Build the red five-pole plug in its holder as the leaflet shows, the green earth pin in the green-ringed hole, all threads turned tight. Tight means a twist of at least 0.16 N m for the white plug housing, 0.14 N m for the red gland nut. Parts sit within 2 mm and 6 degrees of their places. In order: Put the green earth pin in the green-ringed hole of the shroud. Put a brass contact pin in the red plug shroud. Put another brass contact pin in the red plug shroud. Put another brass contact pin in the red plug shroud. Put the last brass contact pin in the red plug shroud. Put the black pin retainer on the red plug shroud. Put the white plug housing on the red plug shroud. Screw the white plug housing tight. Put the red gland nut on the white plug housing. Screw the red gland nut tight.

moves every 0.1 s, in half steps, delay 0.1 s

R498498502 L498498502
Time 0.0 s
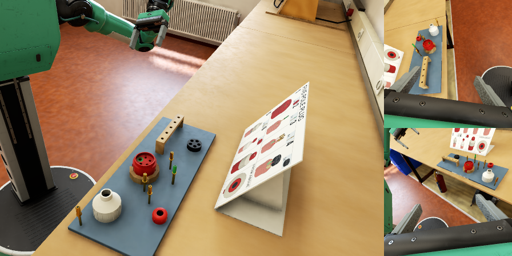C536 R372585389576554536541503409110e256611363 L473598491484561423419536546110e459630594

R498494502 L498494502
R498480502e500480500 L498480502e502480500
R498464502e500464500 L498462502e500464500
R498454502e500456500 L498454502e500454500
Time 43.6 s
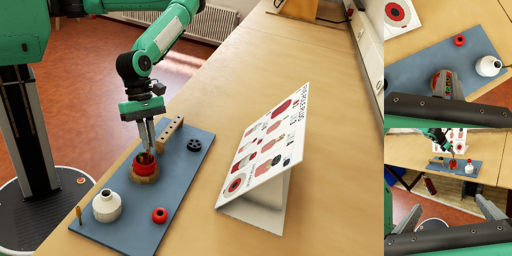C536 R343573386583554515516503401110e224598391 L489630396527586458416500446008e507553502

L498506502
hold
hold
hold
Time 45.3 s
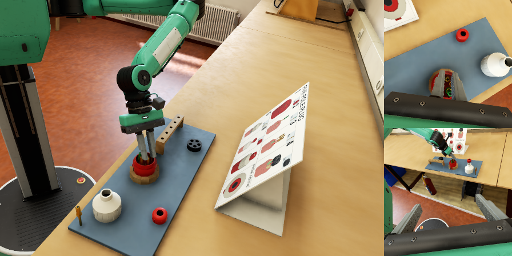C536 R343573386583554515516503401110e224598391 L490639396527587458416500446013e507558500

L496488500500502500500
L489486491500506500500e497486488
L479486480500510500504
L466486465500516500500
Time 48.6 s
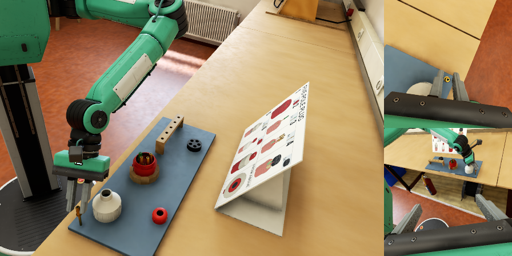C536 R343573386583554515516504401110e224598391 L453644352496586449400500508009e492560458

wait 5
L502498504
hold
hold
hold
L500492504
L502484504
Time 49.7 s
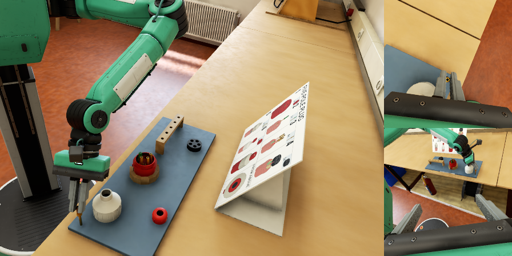C536 R343573386583554515516504401110e224598391 L453644352496586449400500508008e492560458

L504468506
L503452510
L507432517
L512422525
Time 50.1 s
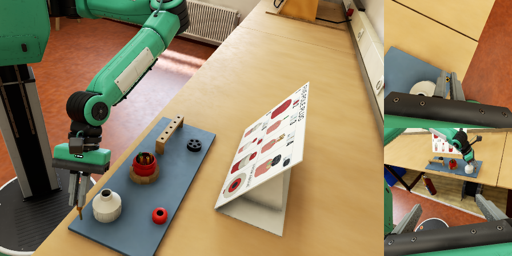C536 R343573386583554515516504401110e224598391 L454636353496586449400500508008e494555462

L517422535e515458543
L523432548
L532448560
L537468571500498500500
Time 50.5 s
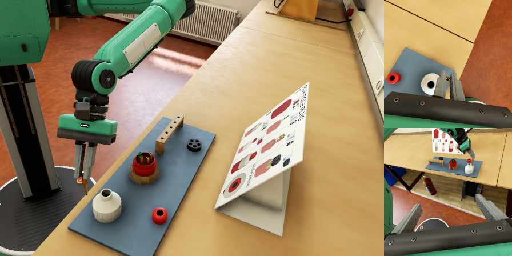C536 R343573386583554515516504401110e224599391 L457621360496586448400500508008e497548470

L542484579
L546496586
L548498590e523508594
L548500590e519510596
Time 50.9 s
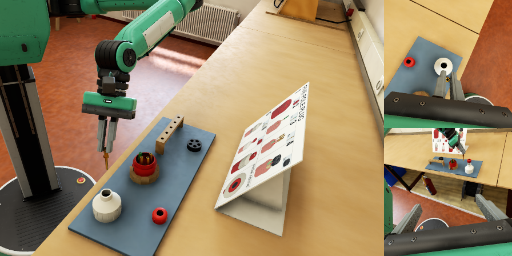C536 R343573386583554515516504401110e224598391 L468617379496585448400500507008e505548495

L546504588e515518595
L544510583500498500500e509524591
L537516573e504524577
L528516556
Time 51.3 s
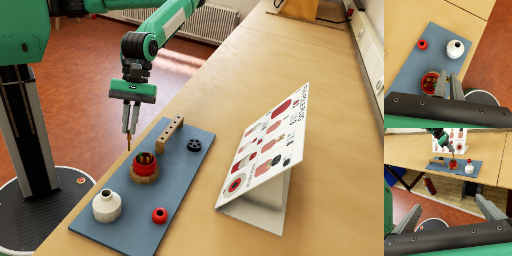C536 R343573386583554515516503401110e224598391 L477618396496585448400500507008e507552512

L519514539
L510512523
L505506510
hold
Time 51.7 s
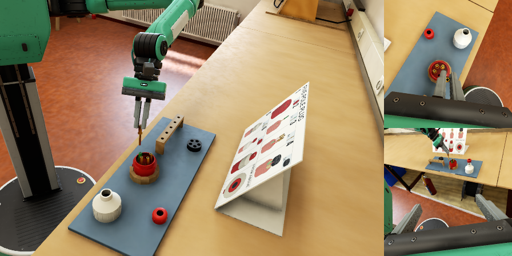C536 R343573386583554515516503401110e224598391 L481621405496585448400500507008e507556522

L498498502
hold
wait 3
L498498500
hold
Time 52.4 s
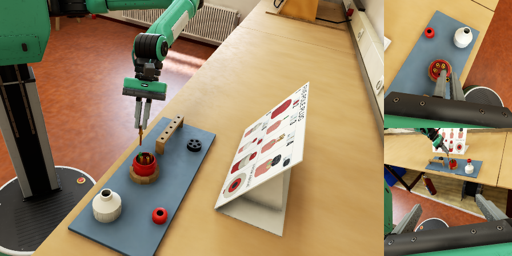C536 R343573386583554515516503401110e224598391 L482622406496586448400500507008e507556522

hold
hold
L506498498
L512500495
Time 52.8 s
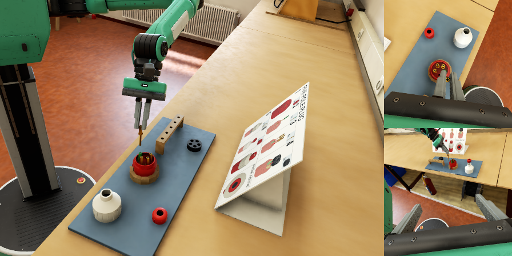C536 R343573386583554515516503401110e224598391 L482622405496586448400500507008e507556522

L517506491
L519512489
L515518491
L506524494
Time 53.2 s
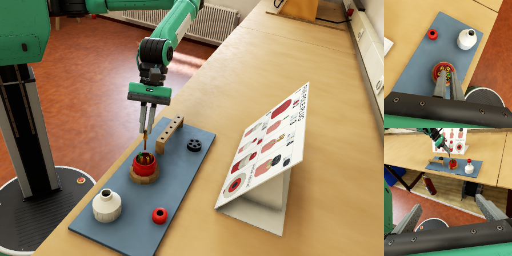C536 R343573386583554515516504401110e224598391 L486625403496586448400500507008e507557520

L502526500
L500526502
L500522502
L498518502
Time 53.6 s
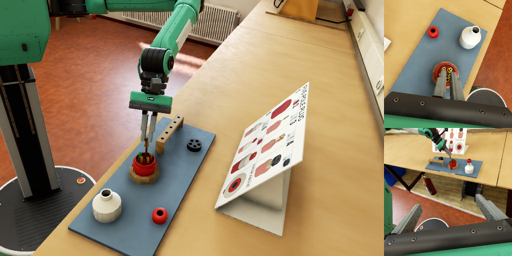C536 R343573386583554515516503401110e224598391 L486630402496586448400500507008e507558519

L498512502
L500506502
hold
hold
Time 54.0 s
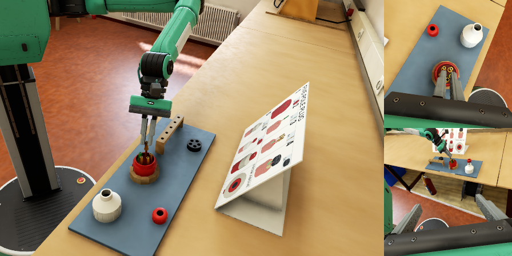C536 R343573386583554515516504401110e224598391 L486633402496586448400500507008e508559518

L500502502
L500506502
L500514502
L500518502e499498486
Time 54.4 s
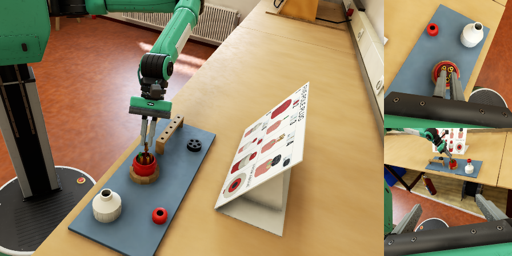C536 R343573386583554515516503401110e224598391 L486634402496586448400500507008e508559518

L498520502
L498518502
L500516502
L500510502500500500510
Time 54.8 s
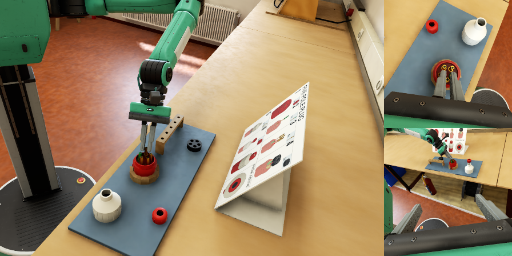C536 R343573386583554515516503401110e224598391 L486639402497586448400500507008e508560516

L500502502500500500505
hold
hold
hold
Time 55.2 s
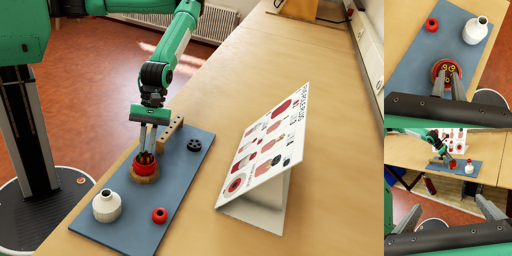C536 R343573386583554515516503401110e224598391 L486640402496586448400500507013e508560516

L500494504
L502490506500498498505
L511488513500492498500
L522490524500486500514
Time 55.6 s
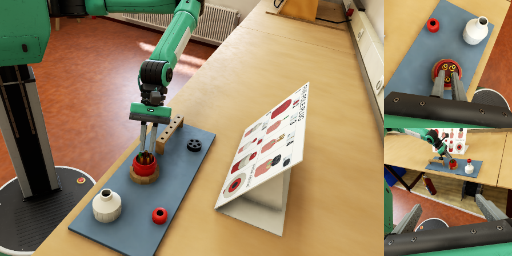C536 R343573386583554515516504401110e224598391 L487639403498586449400501505019e508560517

L535496539500480502500
L549504550500474500512
L558510556502468500500
L560514560502466500512e492510552
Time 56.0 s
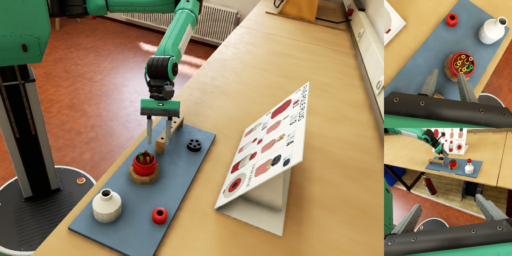C536 R343573386583554515516503401110e224598391 L498639414508586450401500484040e507563529

L560514560500466500500e490510551
L562514563500466500511e488514551
L562514563502466500500e488522549
L560514560502466500508
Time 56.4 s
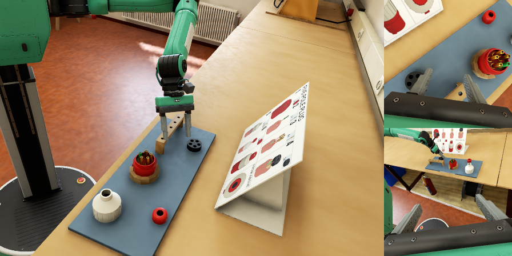C536 R343573386583554515516503401110e224598391 L512643427521586454409500459063e504567541

L554512554500470500500
L545508545500476500503
L530506532502482500500
L517502519502488500500
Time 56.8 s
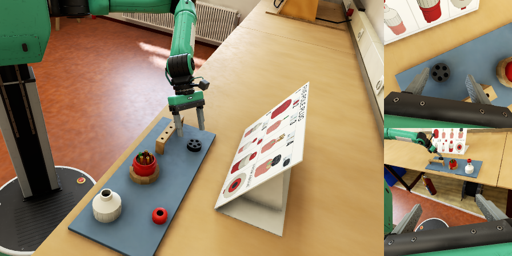C536 R343573386583554515516503401110e224598391 L521645437528587459418500443074e502569548

L505500508
hold
L498498502
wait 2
L500504500
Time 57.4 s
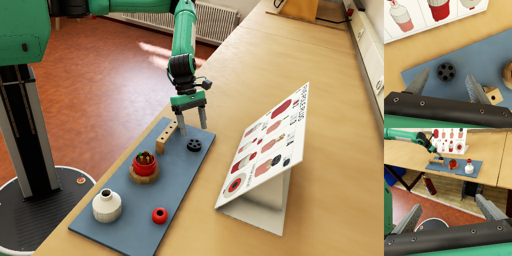C536 R343573386583554515516503401110e224598391 L523645438529587460420500440074e501569549

L502514500498500500494
L504526496
L507534492
L509536493
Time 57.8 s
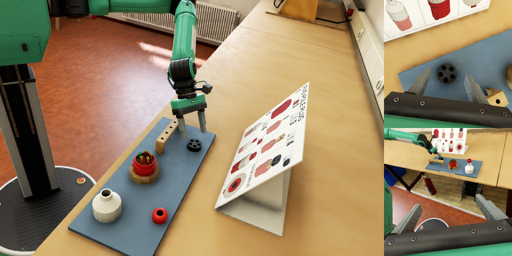C536 R343573386583554515516503401110e224598391 L524651437529587460420500441068e502570546

L509530493
L505518492
L502508496
L500502500
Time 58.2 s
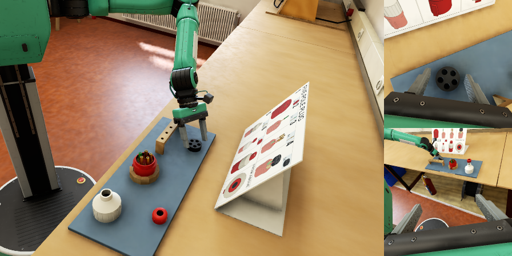C536 R343573386583554515516503401110e224598391 L526656436529587460420500441068e503570543

hold
L498498502500500500460
L498498502500500500460
L500498500500500498460
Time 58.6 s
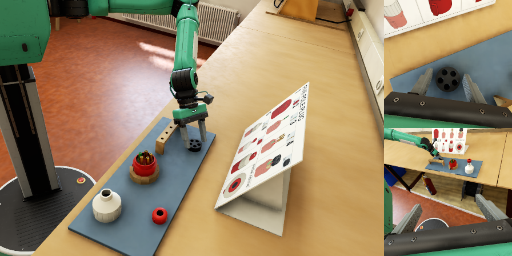C536 R343573386583554515516503401110e224598391 L526656436529587460420500441051e503570542

L500498500500500498490
L498498502500500500490
L498498502500500500490
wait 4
L498490502
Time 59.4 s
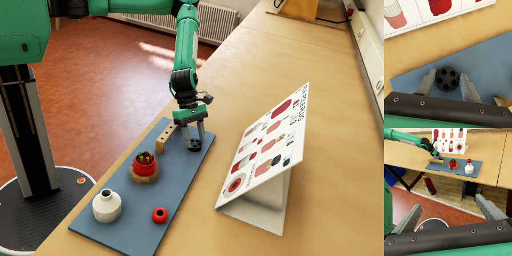C536 R343573386583554515516503401110e224598391 L526656436530587460420500441049e504570542

L498480502
L492466497500502500500
L484452493500506500500
L471444486500514500500
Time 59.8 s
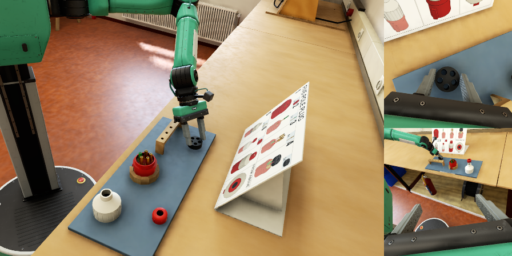C536 R343573386583554515516503401110e224598391 L525652435530587460419500441049e503570544

L456444477500522500500
L440454466500530500500
L431462459500534500500e506482472
L427472459500536500500
